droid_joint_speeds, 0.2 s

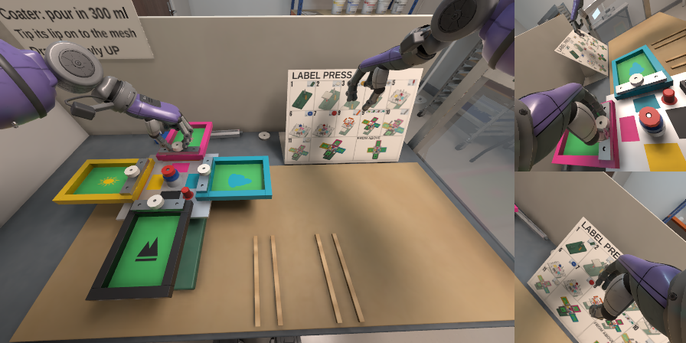R joints 142 59 -109 86 93 -55 14, 618 -304 229, 0 0 -100, 97 25 0, 39, tips 15 20 124, 24 73 125, 6 74 125, -10 40 66. L joints 132 56 -108 92 122 -54 -44, 544 201 154, 0 1 -100, -37 93 1, 22, tips 16 -29 124, 23 -66 125, 6 -66 125, -10 -43 56. Torso joints 388. Base. Head -2 50. Camera 177 -3 463, 65 -3 -76, -4 -100 0

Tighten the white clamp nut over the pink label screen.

[-0.02, 0.00, -0.01, 0.00, -0.01, 0.02, 0.00, 0.59, 0.000, 0.000, 0.000, 0.000, 0.000, 0.000, 0.000, 0.000, 0.000, 0.000, 0.000, 0.000, -0.35, -0.65, 0.32, -1.20, 0.72, -1.46, -2.27, 0.93, 0.001, -0.006, -0.001, 0.000, 0.000, 0.000, 0.000, 0.000, 0.000, 0.000, 0.000, 0.000, 0.009, 0.000, 0.000, 0.00, 0.00, 0.00]
